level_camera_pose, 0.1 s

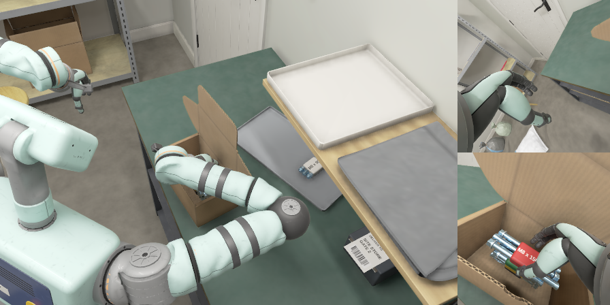R -76 932 707, -16 95 25, 85 0 53, 51, tips 13 7 105, 18 71 105, 3 71 105. L -354 733 778, 0 100 0, -1 0 -100, 50, tips 13 -8 105, 18 -71 106, 4 -70 105. Base. Camera 1856, 1 77 64, 100 -1 0
R481733427484595525585500553051t500500500i500500500m500500500 L412683445500600500499500400050t500500500i500500500m500500500 B500500500

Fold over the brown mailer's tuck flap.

R481724426484595525585500553050 L411683444500600500499500400050
